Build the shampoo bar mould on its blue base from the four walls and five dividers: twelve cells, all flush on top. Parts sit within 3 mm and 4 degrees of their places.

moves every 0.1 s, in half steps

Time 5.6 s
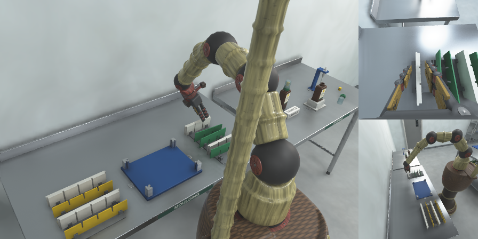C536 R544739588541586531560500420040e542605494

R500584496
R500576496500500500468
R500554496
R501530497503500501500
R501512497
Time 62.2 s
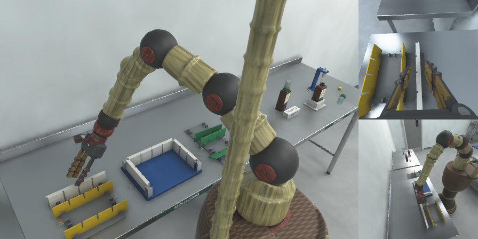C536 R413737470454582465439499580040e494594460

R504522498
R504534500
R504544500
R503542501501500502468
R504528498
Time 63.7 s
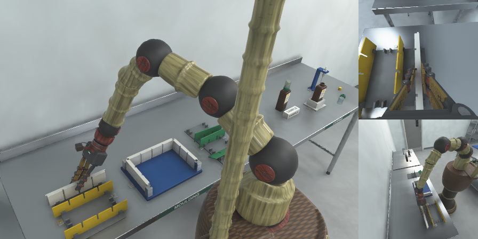C536 R413746470454582465440500580016e492600462

R505396498500498500500
R509394500500492500500
R518412501500486500500
R528448505498476501500
R536476506498466501500
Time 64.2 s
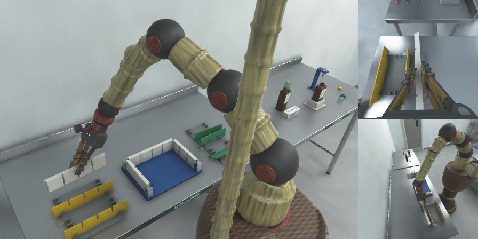C536 R416725470457582462433500574015e499585459

R543494507500460500500
R545496508500460500500
R548496505500460500500
R550494504500460500500
R548494505500458500500
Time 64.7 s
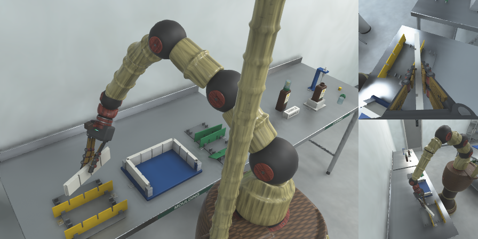C536 R427724472474582449411500546015e500588464

R546496505500458500500
R546496505500460500500
R546496505500460500500
R547496507500460500500
R547496507503458501500
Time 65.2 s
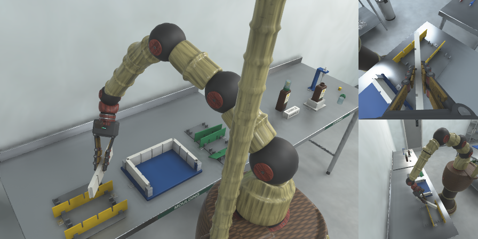C536 R439724474494582443401500510015e500591467

R547496507503458501500
R546496505500460500500
R546496505500460500500
R547496507500458500500
R547496507500458500500
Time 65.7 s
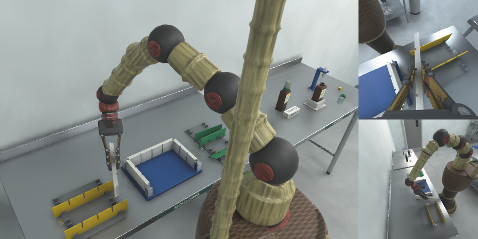C536 R450724477514583446404499473015e499593467

R546496505500460500500
R546496505502460499500
R547494507502460499500
R546496505501458502500
R547496507501458502500
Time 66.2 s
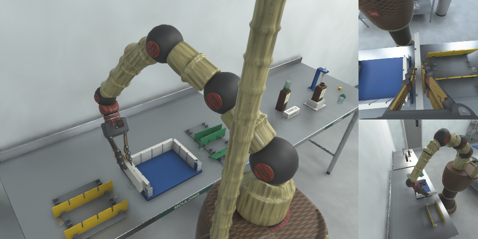C536 R462724479533583455420499440015e498591465

R547496507500460500500
R545494508500460500500
R547496507500460500500
R545494508502458499500
R547496507502458499500
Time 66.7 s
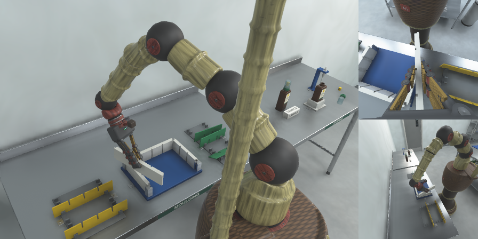C536 R474724482547583470447499415015e498588461

R545496506501460502500
R545496508501460502500
R545494508500460500500
R545494508500460500500
R545494508502460499500
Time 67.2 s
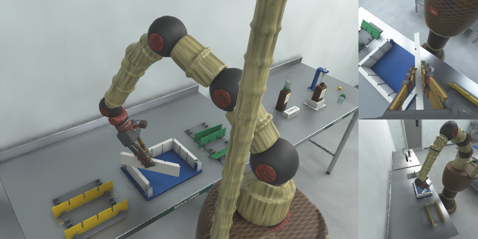C536 R485724484553584489481499402015e500582456

R545496508502460499500
R545496506500460500500
R545496508500460500500
R545496508500460500500
R544494509501460502500
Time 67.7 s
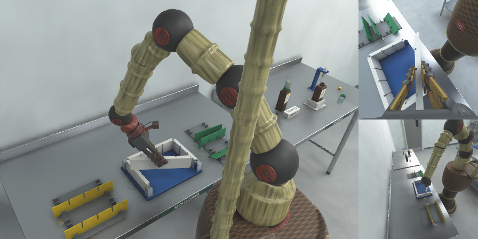C536 R496725487554584510518500402015e503576451

R545494506501460502500
R545496506500460500500
R545502506500460500500
R541510508500464500500
R536518506500468500500
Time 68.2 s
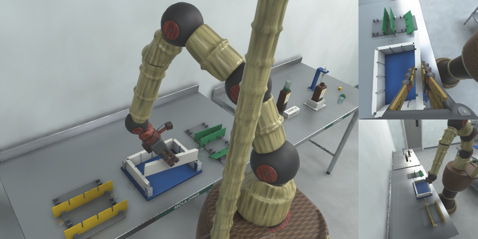C536 R507726489546584528551500414015e509571448

R524522505502478499500
R513522501502488499500
R506516499500496500500
R504508498
hold
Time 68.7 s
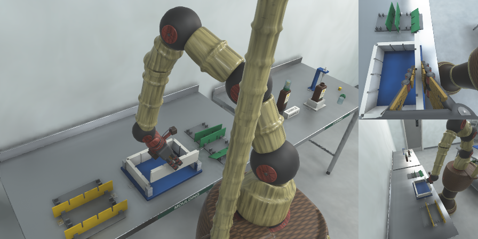C536 R510731490543584533560500420015e508574449

hold
hold
hold
hold
hold
hold
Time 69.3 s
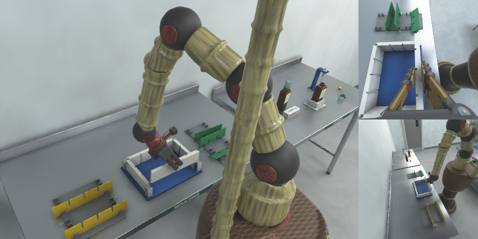C536 R510731490543584533560500420015e508574449

R502498499
hold
R500500500
R499502498
R501508497
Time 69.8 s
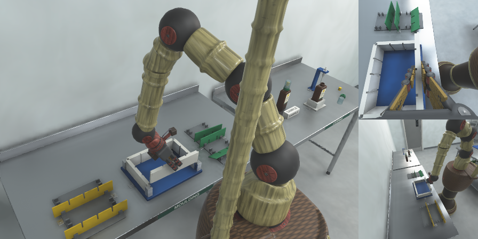C536 R510732490543584533560500420015e507575449

R504514498
R504514498
R503510501
R503506501
R505506502
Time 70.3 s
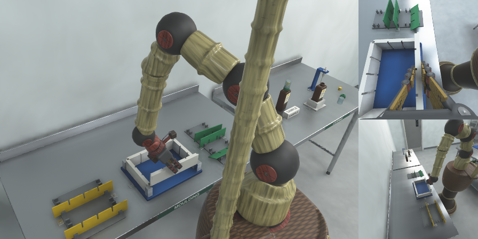C536 R510736490543584533560500420015e505578451

R505508502
R504512500
R504520498502500499500
R501526497503500497500
R501528497503500497500
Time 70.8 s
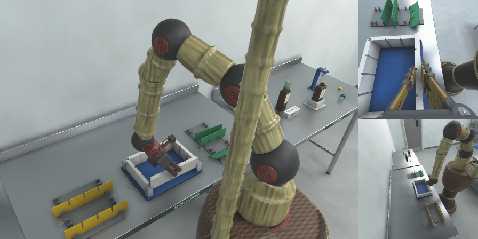C536 R509742490545583534560500420016e502583452

R501526497503500497500
R504522498
R504518498
R504512498
R504506498
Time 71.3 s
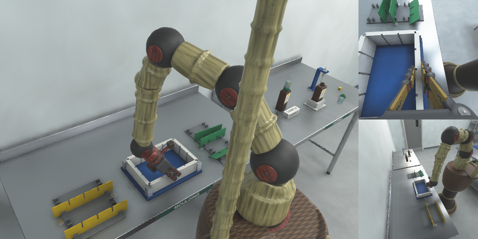C536 R509748490546582534560500420016e499589453

hold
hold
R504500498500500500511
hold
Re487502510
hold
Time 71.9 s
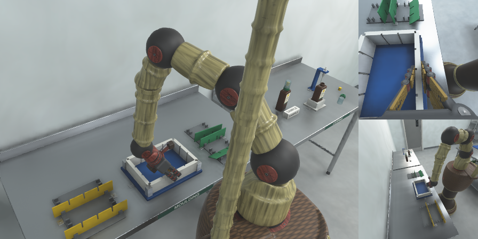C536 R510748490545582535560500420019e498590453

hold
hold
hold
hold
R502496499
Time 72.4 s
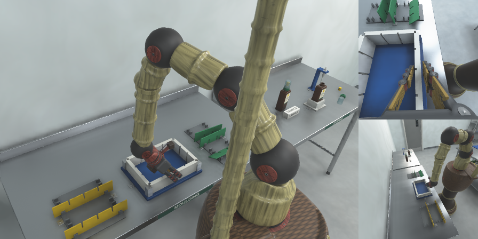C536 R509748490546582535560500420027e498590454

hold
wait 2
R504480500
R504458498
R502426499
R498410496500504500500
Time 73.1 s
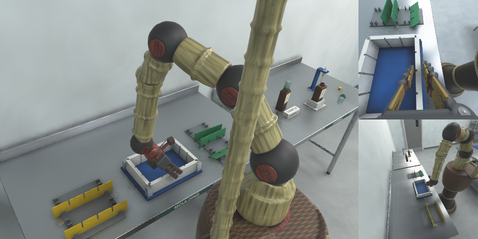C536 R510740490545582535560500420027e501583451

R492430493501512502500
R487464486500520500500
R480488480500530500500
R472498477500538500500
R473500475500540500500
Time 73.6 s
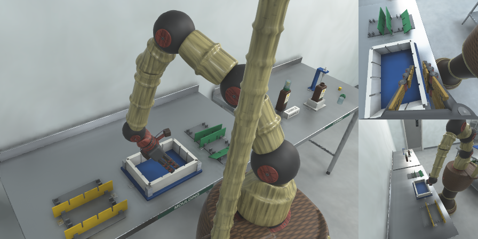C536 R505731486551582525542501409027e503577449

R473500475500540500500
R475500474501540502500
R476500471501540502500
R474500472501540502500
R472500473501540502500
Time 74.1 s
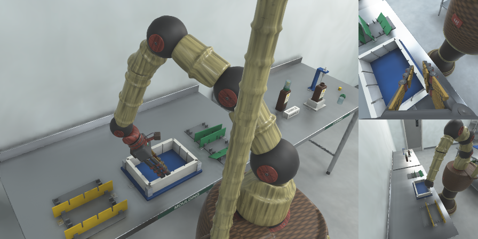C536 R497732479556583506507502400027e499581451

R471500476501540502500
R473500475499540503500
R473500475499540503500
R473500475501540502500
R472500473500540500500
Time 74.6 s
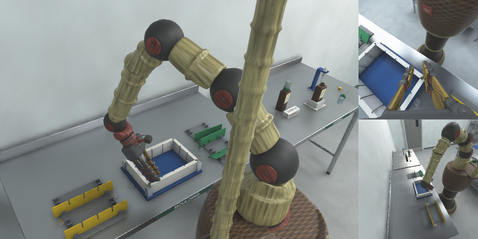C536 R489732472554583486471503404027e497584454

R472500473498540501500
R473500475499540503500
R473500475501540502500
R472500473501540502500
R472500473501540502500
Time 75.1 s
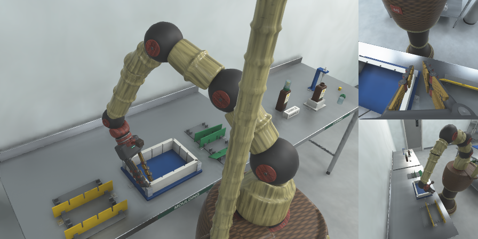C536 R481733466545584468439503421027e497587456

R471500476499540503500
R471498476499542503500
R471498476498542501500
R471500476500540500500
R471500474501540502500
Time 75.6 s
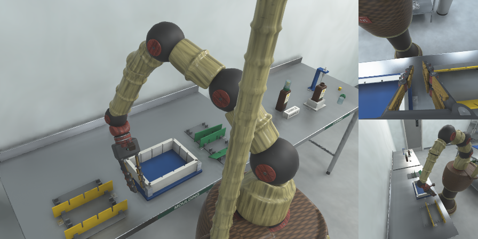C536 R473734459530584454415502448027e498587459

R472500473501540502500
R472498473499540503500
R472500473498540501500
R471500476499540503500
R471500476501540502500
